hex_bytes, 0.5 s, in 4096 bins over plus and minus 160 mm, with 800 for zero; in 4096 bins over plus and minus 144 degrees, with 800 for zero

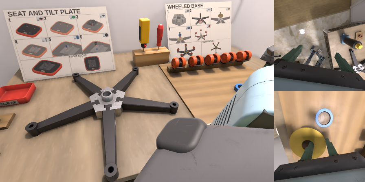R 511 302 417, 0 100 0, -45 0 89, 40. L -437 86 -79, 0 100 1, 21 -1 98, 110. Base. Head -52 40. Camera 361, 0 65 76, 100 0 0

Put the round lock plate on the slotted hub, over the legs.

E4DA9D7978018027B0FE9800800800800800800000800800800800800
